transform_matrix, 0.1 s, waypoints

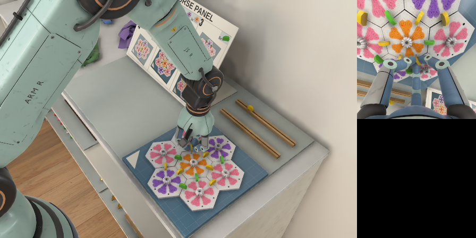R 452 6 53, -4 4 -100, 0 100 4, 6, tips 0 -10 146, 11 6 147, -8 5 145. Base. Camera 74 -425 776, 41 54 -73, 79 -61 -1
matrix: -0.999 -0.004 -0.039 0.452 -0.005 0.999 0.039 0.006 0.039 0.039 -0.998 0.053; gripper: 0.006; thumb: 0.000 -0.010 0.146; index: 0.011 0.006 0.147; middle: -0.008 0.005 0.145
base: 0.000 0.000 0.000

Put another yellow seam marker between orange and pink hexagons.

matrix: -0.999 0.024 -0.043 0.450 0.022 0.999 0.044 0.006 0.044 0.043 -0.998 0.050; gripper: 0.000; thumb: 0.000 -0.007 0.145; index: 0.003 -0.002 0.141; middle: -0.004 0.005 0.144
